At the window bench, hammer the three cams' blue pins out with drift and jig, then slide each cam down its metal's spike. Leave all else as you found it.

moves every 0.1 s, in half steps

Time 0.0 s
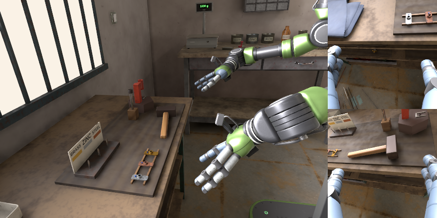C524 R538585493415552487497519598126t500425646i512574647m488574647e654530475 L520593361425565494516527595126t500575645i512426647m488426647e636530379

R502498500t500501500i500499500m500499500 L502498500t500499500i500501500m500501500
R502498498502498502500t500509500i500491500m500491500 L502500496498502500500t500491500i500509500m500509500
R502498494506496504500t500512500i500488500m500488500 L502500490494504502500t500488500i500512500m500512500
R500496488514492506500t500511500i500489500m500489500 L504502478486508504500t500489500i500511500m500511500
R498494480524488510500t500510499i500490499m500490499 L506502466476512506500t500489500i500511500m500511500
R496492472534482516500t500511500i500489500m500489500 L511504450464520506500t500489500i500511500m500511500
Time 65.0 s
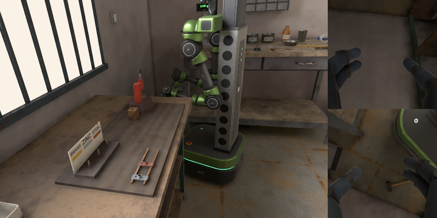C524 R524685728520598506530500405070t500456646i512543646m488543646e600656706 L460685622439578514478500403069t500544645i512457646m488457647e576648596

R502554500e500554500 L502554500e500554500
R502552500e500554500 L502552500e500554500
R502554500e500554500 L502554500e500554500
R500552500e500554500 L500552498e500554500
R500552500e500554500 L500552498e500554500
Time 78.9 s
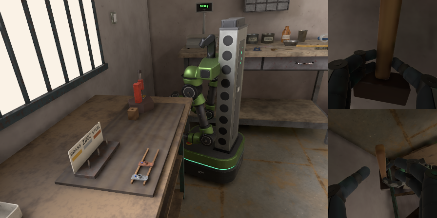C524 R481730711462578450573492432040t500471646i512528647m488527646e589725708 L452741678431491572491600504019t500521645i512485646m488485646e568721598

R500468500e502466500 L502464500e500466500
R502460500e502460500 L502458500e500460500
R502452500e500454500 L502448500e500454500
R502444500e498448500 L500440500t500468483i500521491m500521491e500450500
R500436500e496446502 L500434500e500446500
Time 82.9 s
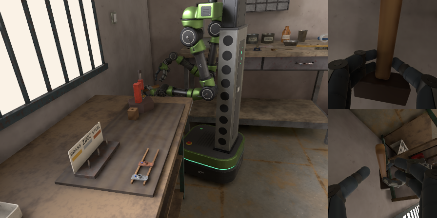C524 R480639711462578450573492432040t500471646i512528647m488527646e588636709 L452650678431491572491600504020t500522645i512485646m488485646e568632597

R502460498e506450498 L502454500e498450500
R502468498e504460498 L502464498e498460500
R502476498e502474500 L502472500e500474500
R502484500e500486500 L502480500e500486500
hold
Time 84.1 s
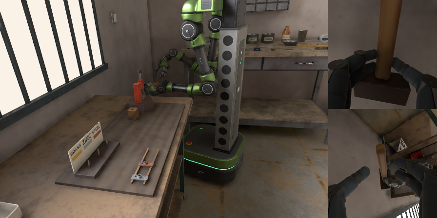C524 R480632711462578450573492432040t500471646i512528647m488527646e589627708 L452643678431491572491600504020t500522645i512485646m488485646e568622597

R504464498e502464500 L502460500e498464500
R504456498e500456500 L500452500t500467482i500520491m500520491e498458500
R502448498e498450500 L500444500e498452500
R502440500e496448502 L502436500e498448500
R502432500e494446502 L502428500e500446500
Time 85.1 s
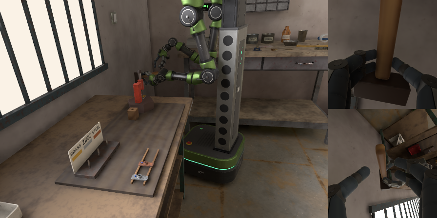C524 R480610711462578450573492432040t500471646i512528647m488527646e588606709 L452621678431491572491600504019t500521644i512485646m488485646e568602597

R502444500e500446500 L502442500e500446500
R502442500e500446500 L502440498e500446500
R502444498e500446500 L502442498e500446500
R504444498e500446500 L502440500e500446500
R504446498e502446500 L502442500e498446500
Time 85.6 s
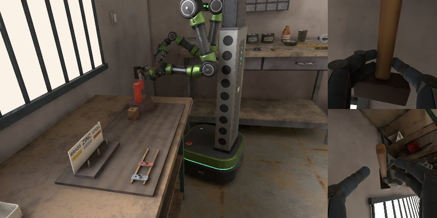C524 R480599711462578450573492432040t500471646i512528647m488527646e588595709 L452610678431491572491600504019t500521644i512485646m488485646e568590597

R504444500e500446500 L502438500e498446500
R502446500e500446500 L502440500e498446500
R502442500e498446500 L502438500e498446500
R502444500e498446500 L502440500e498446500
R502444500e500446500 L502440500e498446500
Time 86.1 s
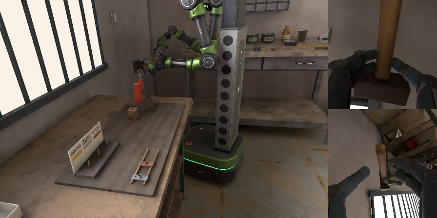C524 R480587711462578450573492432040t500471646i512528647m488527646e588583709 L452598678431491572491600504019t500521644i512485646m488485646e568579597

R502444500e500446500 L502438500e498446500
R504444500e500446500 L502440500e498446500
R504446500e500446500 L502442500e498446500
R504444498e500446500 L502440500e500446500
R502446498e500446500 L502442498e500446500
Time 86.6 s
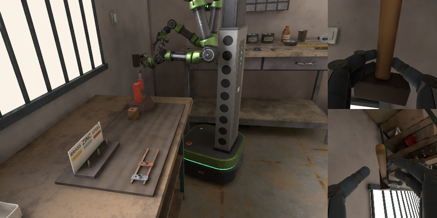C524 R480576711462578450573492432040t500471646i512528647m488527646e588572709 L452587678431491572491600504019t500521644i512485646m488485646e568567597

R502442498e498446500 L502440498e500446500
R502442500e498446500 L502440498e500446500
R504444500e500446500 L504440500e498446500
R504446500e500446500 L504440500e498446500
R504446500e500446500 L504442500e498446500
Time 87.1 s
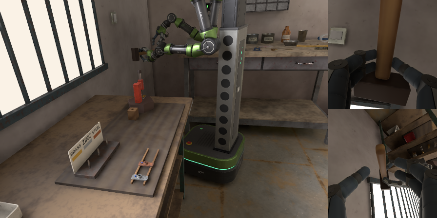C524 R480564711462578450573492432040t500471646i512528647m488527646e588560709 L452575678431491572491600504019t500521644i512485646m488485646e568556597

R502444500e498446500 L502440500e498446500
R502444500e500446500 L502440500e498446500
R502444498e500446500 L502440500e498446500
R504442498e500446500 L502438500e498446500
R504444498e500446500 L502440500e498446500
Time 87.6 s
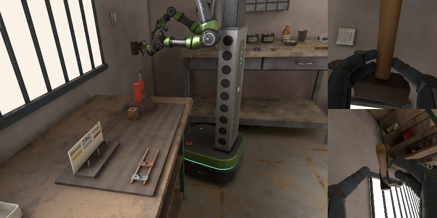C524 R480553711462578450573492432040t500471646i512528647m488527646e588549709 L452564678431491572491600504019t500521644i512485646m488485646e568544597

R504444500e500446500 L502438500e498446500
R504444500e500446500 L504440500e498446500
R504446500e500446500 L504442500e500446500
R504450500e502446500 L504446498e498446500
R502456500e504446498 L502452498e498446502
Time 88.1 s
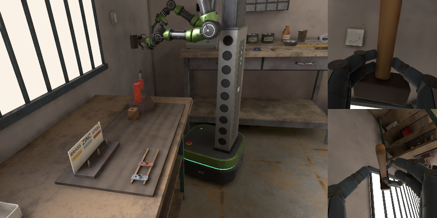C524 R480541711462578450573492432040t500471646i512528647m488527646e589537709 L452553678431491572491600504019t500521644i512485646m488485646e568533597

R502464500e504456500 L502460498e498456502
R504472498e502468500 L502468500e498468500
R504482498e500482500 L502478500e498482500
hold
hold
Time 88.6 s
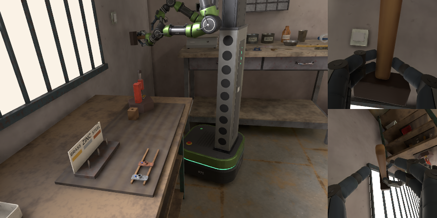C524 R480536711462578450573492432040t500471646i512528647m488527646e589531708 L451547678431491572491600504019t500521644i512485646m488485646e568526598

L504492500
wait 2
R504496500
hold
B497501500
B489505500
B477510500
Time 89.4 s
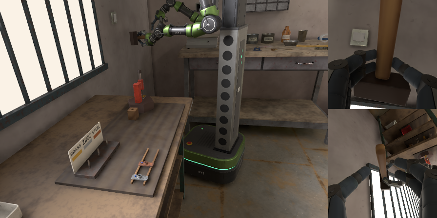C524 R481536710462578450573492432040t500471646i512528647m488527646e590531707 L452548677431492572491600503019t500521644i512485646m488485646e569526596

B465515501
Li500519492m500520492 B455519501
B448522501
B442524501
B439525501
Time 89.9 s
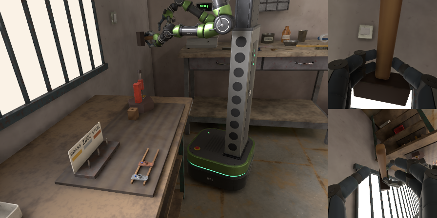C524 R497536688462578450573492432040t500471646i512528647m488527646e606531686 L468547655431491572491600504020t500521644i512485646m488485646e585526575

B438526501
B441525500
B445524501
B450521501
B458518501
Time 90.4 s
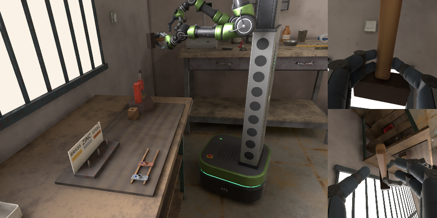C524 R516536661462578450573492432040t500471646i512528647m488527646e624531660 L487547628430491571491600504020t500521644i512485646m488485646e604526548

B468513500
B479509500
R498502508498500500500
B497505500
B497512500
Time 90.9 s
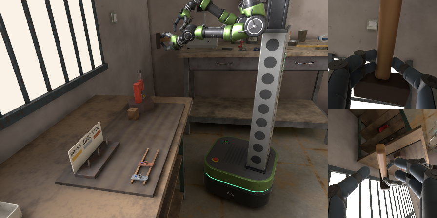C524 R522536652462577450573492432040t500471646i512528647m488527646e631531651 L494547619431491571491600504019t500521644i512485646m488485646e610526539

B494523500
B491532500
B487541501
B484549501
L502494492 B482555501
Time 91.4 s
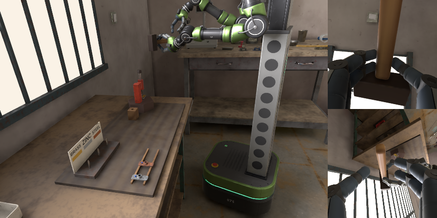C524 R517536634462577449573492433040t500471646i512528647m488527646e626531633 L489547601430491571491600504020t500521644i512485646m488485646e606526522

B481559500
B481562500
B481564500
B481565501
B481563501
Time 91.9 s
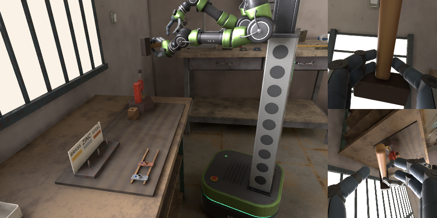C524 R509536601462577449573492433040t500471646i512528647m488527646e618531599 L480547568430491571491600503020t500521644i512485646m488485646e598526488

B482560501
B483556501
B484550500
B486542500
B489534500
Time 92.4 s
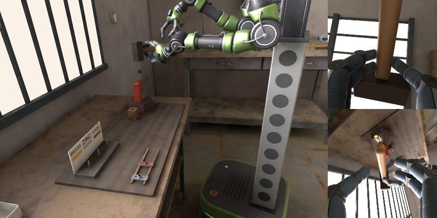C524 R502536571462578450574492433040t500471646i512528647m488527646e611531571 L474547538430491571491600504020t500521644i512485646m488485646e591526459

B493525501
B496516500
hold
hold
hold
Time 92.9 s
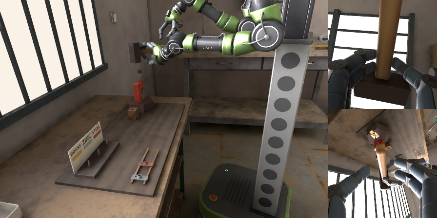C524 R500536564462578449574492433040t500471646i512528647m488527646e609531563 L472547531430491571491600504020t500521644i512485646m488485646e589526452

hold
hold
hold
hold
hold
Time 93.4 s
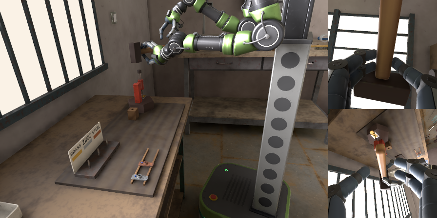C524 R500536564462577449574492433040t500471646i512528647m488527646e609531563 L472547531430491571491600504020t500521644i512485646m488485646e589526452

hold
hold
hold
hold
R504500498
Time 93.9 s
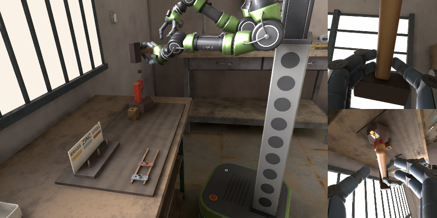C524 R500536565462577449574492433040t500471646i512528647m488527646e609531563 L472547531430491571491600503020t500521644i512485646m488485646e589526452

R500510498 L502500500
R498522498 L502506504
R494538500 L504512508502500502500
R490552500 L504514510
R488558498 L504514510502498504500
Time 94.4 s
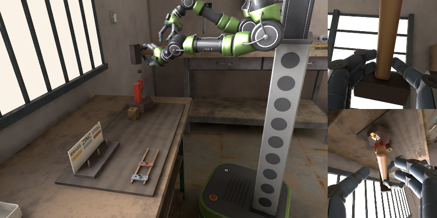C524 R499542565462577449574492433040t500471646i512528647m488527646e610531563 L472550532430491571491599504020t500521644i512485646m488485646e589526452

R488562498 L502514508
R488562498 L504514508502498502500
R490560498 L502514508
R492552498 L504514508502500502500
R494540498 L502514508502500504500
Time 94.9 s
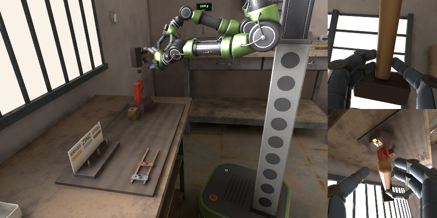C524 R496555564462577449574492433040t500471646i512528647m488527646e612531563 L472554534429489570489599505020t500521644i512485646m488485646e587527451

R498524498 L504514508
L504514510502498502500
R502502500 L504514508502498502500
L502512508
Rt500504500i500496500m500496500 L502506504502500502500
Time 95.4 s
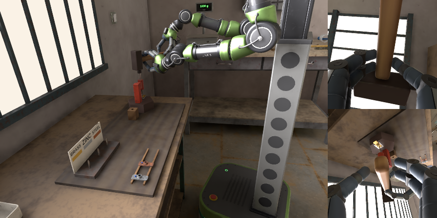C524 R495558564462577449574492433040t500471646i512528647m488527646e612531562 L472558536429487569488599506019t500521644i512485646m488485646e585527451

Rt500512500i500488500m500488500
Rt500512500
Ri500492500m500492500
Rt500509497i500493498m500494498
Rt500519491i500486494m500485494
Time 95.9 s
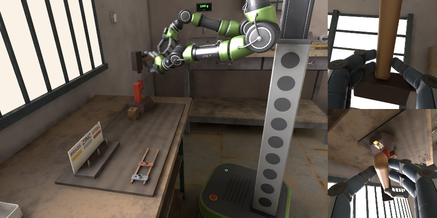C524 R495558564462577449574492433017t500483645i512516646m488517646e612531562 L472558536429486569488599507019t500521644i512484646m488485646e585527452

Rt500528484i500478490m500477489
hold
R504498500t500527485i500477490m500476489
Rm500475489
Rt500527485
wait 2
L504498500t500482493i500510497m500511497
Lt500501500i500501500m500501500
Lt500501500i500499500m500499500
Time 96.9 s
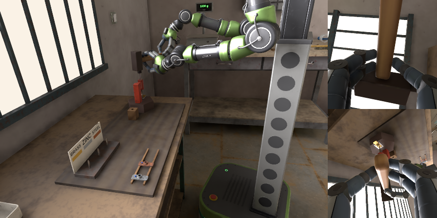C524 R495558564462577449574492433014t500485644i512515646m488516646e612531562 L472558536429486569487599507022t500524645i512484646m488484646e585527452

Lt500502500i500497500m500497500
L502500498t500502500i500496500m500496500
Lt500504500i500491500m500491500
Lt500506500m500491500
Li500493500
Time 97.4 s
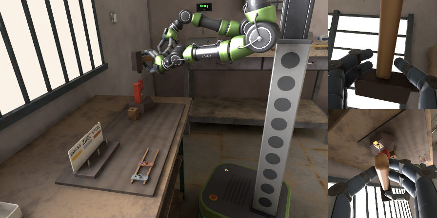C524 R495558564462577449574492433014t500485644i512515646m488516646e612531562 L472558536429486569487599507037t500529645i512476646m488475646e584527452

Lt500500501
hold
R500496500500494500500 L504500506
R498494502498484498500 L504498516496502498500
R498492502498482496500 L504496532494506496500
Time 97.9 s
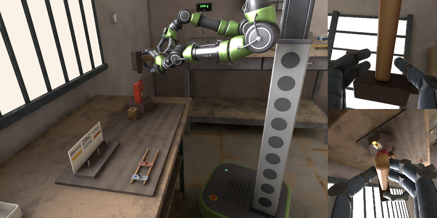C524 R495558564465577447577491437014t500485644i512516646m488516646e610531563 L472558538429487570488599506038t500529646i512473646m488473646e584527452

R498492502498486498500i500476489m500475488 L506494546490508492500
L507494556490510492500
L509492560488510492500
L509492562488512492500
Rt500526486 L509492564488512490500
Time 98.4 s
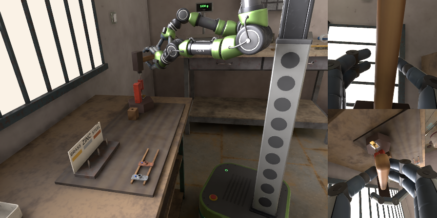C524 R495557564468577445579490440014t500486643i512516646m488516646e608531564 L473558550434497575494600499038t500528646i512473646m488473646e578529453

L507492558488512492500
R502498500 L505494548490510492500
L510466538492508504500
L520412532492504522500
L530364528494504540500
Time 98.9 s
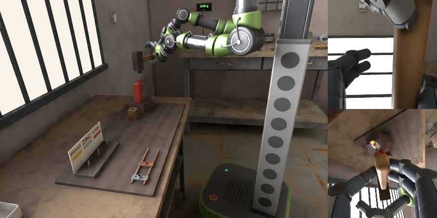C524 R494557565468577445579490440013t500486643i512516646m488516646e608531564 L476552559439502579492599491042t500532646i512473646m488473646e572530456

L536336530496504548500
Rt500527485i500475489m500477490 L526358526498504536500t500490499
R506514492 L512432512500500512500t500485499
L486564490502498474500t500484498
L460704468507496436500t500490499
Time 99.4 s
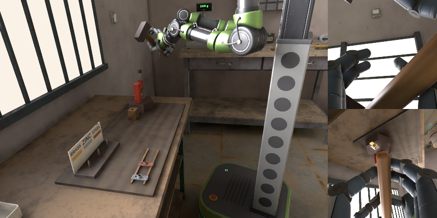C524 R495558565468577445579490440014t500487643i512517646m488517646e609531564 L478540562440495580480598492035t500526645i512473646m488473646e572530454

L448738455509496426500
Rt500526486m500475488 L455628452504496460500t500499500
L470500462500496498500t500504501
R504496500500500500500 L488448478t500506501
L500462490
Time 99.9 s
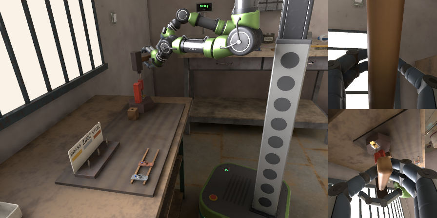C524 R494558564469578445579490440014t500487643i512517646m488517646e608531564 L470559554438505579500600494036t500526645i512473646m488473646e572530458

hold
L502496498500500502500
L500500500
hold
hold
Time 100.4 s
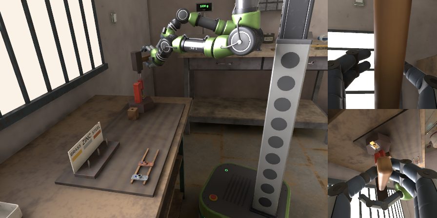C524 R494558565469578445579490440014t500487643i512517646m488517646e608531564 L470558554438504579499600494038t500528646i512473646m488473646e572530458

hold
hold
hold
hold
hold
hold
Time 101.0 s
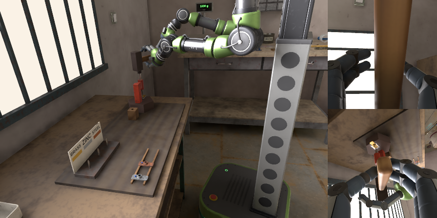C524 R494558564469578445579490440014t500487643i512517646m488517646e608531564 L470558554438504579499600494038t500528646i512473646m488473646e572530458

R504504500 L528440524496502518500
R504508498498500500500 L552382547494504536500
R504508498 L563334557491506550500
R504508496 L551324549495504550500
L526390526500502526500t500488499
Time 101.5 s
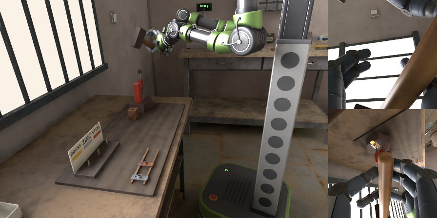C524 R494558565468577444579489440013t500488642i512519647m488517646e608531564 L478535562441492581473596490048t500538646i512473646m488473646e573530454

L498506502502498492500t500485499
L470658476505496450500t500488499
L450760459509496420500t500495499i500504500m500504500
L451712451509494434500t500500501i500500501m500500501
R500498498 L462564456504496478500t500504500m500499500
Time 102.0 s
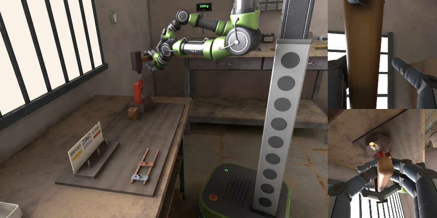C524 R494559564469577445579489440014t500486643i512517647m488516646e608531564 L471565557440508579506600495034t500525645i512474647m488473647e570530459

L480450470500498510500i500498500m500498500
Rt500527485m500477489 L496440484498500516500t500502500
hold
hold
hold
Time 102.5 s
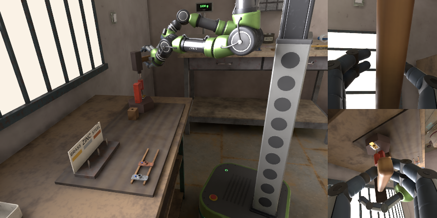C524 R495559564469577445579489440014t500487643i512518647m488516646e608531564 L470558554439505579500600493038t500528645i512473646m488473647e572530458

hold
hold
hold
hold
hold
hold
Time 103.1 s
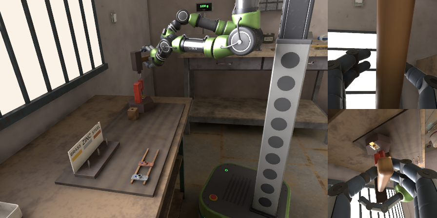C524 R494559564469577445579489440014t500487643i512517647m488516646e608531564 L470558554439505579499600494038t500528645i512473646m488473647e572530458

hold
hold
R502502500502500502500 L508440502498500518500
R502504500 L518382510496502536500
R502504496 L546334536493504550500
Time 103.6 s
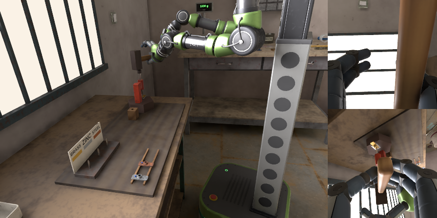C524 R494559565468577445579490440013t500487643i512518647m488516646e608531564 L471549554439500579488599491044t500534646i512473646m488473647e573530457

R502504494 L563326561495504552500
L551404551498502524500t500492500
L518522518502498490500t500490499
L478662484507496448500t500492499
L456758464511496420500t500494499
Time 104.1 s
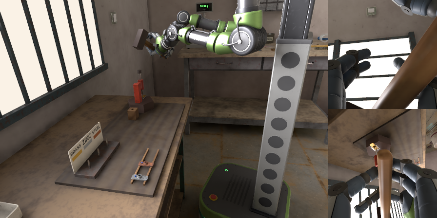C524 R495560564468577445579490440013t500487642i512518647m488517646e609531563 L475548560440499580487599492036t500526645i512473646m488473647e573530455

L449718451509496432500
L455566448504496478500t500499500
R502496500500500502500 L470446458498498512500t500502500
L486436474498500520500t500503501m500504500
L496458488
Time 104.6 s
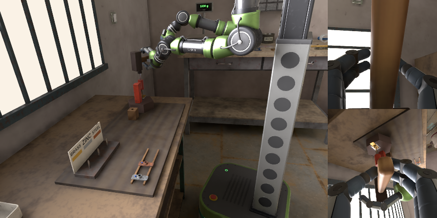C524 R494560564468577446579491440014t500487643i512518647m488517646e608531563 L468559551439505579500600494037t500527645i512472646m488473647e572530459

Lm500501500
Lt500501500
hold
hold
hold
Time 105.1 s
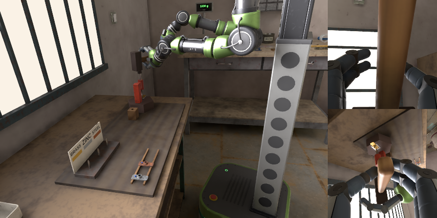C524 R494560564468577446579491440014t500487643i512518647m488517646e608531563 L467558551439504579499600494038t500528646i512472646m488473647e572530459

hold
L506496500
hold
hold
hold
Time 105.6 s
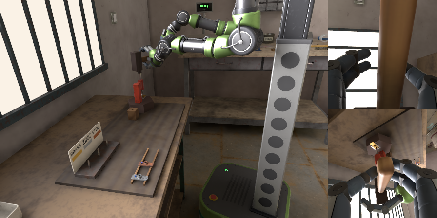C524 R494560564468577446579491440014t500487643i512518647m488517646e608531563 L468558551439504579499600494038t500528646i512472646m488473647e572530458

hold
hold
hold
L504500490502498500500
L506502480504494502500
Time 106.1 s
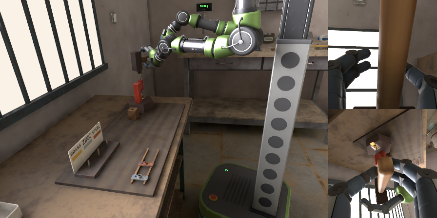C524 R494560564468577446579491440014t500487643i512518647m488517646e608531563 L468558551438504578499600494038t500528646i512472646m488473647e573530458

L510504464508490504500
L514504454512486506500
L517504446514486506500
L517506444514484506500
L512504452512486506500
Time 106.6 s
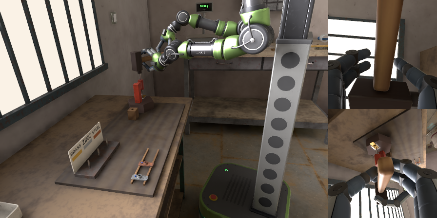C524 R494560564468577446579491440014t500487643i512518647m488517646e608531563 L470559541431495572495600502038t500528646i512472646m488473647e580529454

L510504464508490504500
L506502480506494504500
L504500490
hold
L502498498500500500500t500496500i500504500m500504500
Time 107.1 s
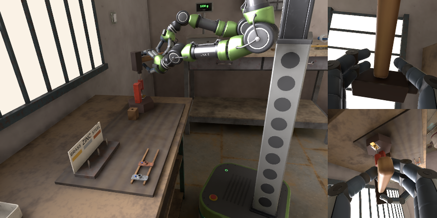C524 R494560564468577446579491440014t500487643i512518647m488517646e608531563 L471559537428491569493600506038t500528646i512472646m488473647e583528452

Lt500495500i500505500m500505500
Lt500495500m500505500
Lt500495500i500505500m500505500
Lt500495500i500505500m500505500
Lt500495500m500505500
